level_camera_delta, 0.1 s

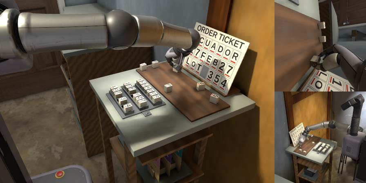R 151 429 820, 35 88 32, -68 0 73, 11, tips 13 23 105, 13 56 106, 5 36 62, -8 34 55. Base. Camera 1261, -1 55 83, 100 2 0

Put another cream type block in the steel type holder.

R500487500500500500489t500505498i501491498m500500498r500500498 B500500500
